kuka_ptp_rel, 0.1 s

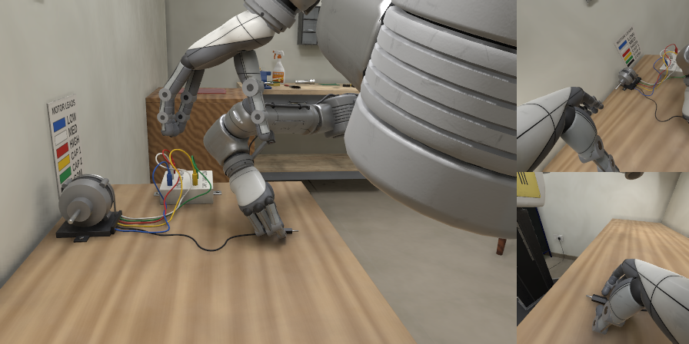R joints 60 34 -55 89 113 -87 -34, 523 -50 804, -49 -12 -86, -25 97 0, 10, tips 17 32 122, 18 70 124, 6 47 80, -11 44 71. L joints 71 63 -48 134 65 -97 79, 582 183 1056, 0 0 -100, -100 0 0, 104, tips 9 10 133, 25 -112 135, 6 -113 135, -11 -113 131. Torso joints 635. Camera 429 696 1157, 18 -94 -29, -98 -20 2

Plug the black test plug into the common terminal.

R: GRIP(3.1)
R: SET_thumb({thumb_x 0.5, thumb_y 1.0, thumb_z 0.0})
